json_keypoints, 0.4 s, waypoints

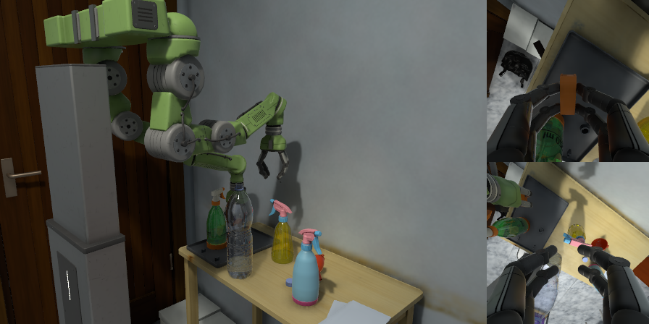R 523 -160 331, 0 0 -100, 49 -87 0, 30, tips 19 -23 147, 18 23 146, -18 24 147, -18 -23 147. L 552 61 72, 1 0 -100, 40 -92 1, 17, tips 19 16 146, 18 -17 146, -18 -17 146, -18 17 146. Base. Camera -505 -1035 681, 69 69 -22, 71 -71 -1
{"right": {"points": [522.9, -159.7, 451.0, 511.1, -138.0, 330.9, 535.8, -181.8, 331.1], "thumb": [18.6, -23.4, 146.7], "index": [18.4, 22.9, 146.5], "middle": [-18.4, 24.0, 146.6], "ring": [-18.4, -23.4, 146.6]}, "left": {"points": [551.1, 61.5, 192.3, 559.9, 44.1, 72.4, 545.0, 78.5, 72.2], "thumb": [18.7, 16.4, 145.9], "index": [18.4, -17.0, 145.9], "middle": [-18.4, -16.7, 145.9], "ring": [-18.4, 16.7, 146.2]}, "base": [0.0, 0.0, 0.000]}

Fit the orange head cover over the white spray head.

{"right": {"points": [523.1, -159.5, 450.9, 511.3, -137.7, 330.8, 536.2, -181.9, 331.0], "thumb": [19.3, -23.7, 146.5], "index": [18.4, 23.2, 146.5], "middle": [-18.4, 23.7, 146.5], "ring": [-18.4, -22.7, 146.2]}, "left": {"points": [562.2, 69.5, 263.5, 561.0, 58.5, 143.5, 561.6, 81.4, 143.6], "thumb": [18.7, 3.3, 140.3], "index": [18.4, 3.4, 137.1], "middle": [-18.4, 3.7, 137.1], "ring": [-18.4, -3.7, 137.5]}, "base": [0.1, 0.1, 0.000]}
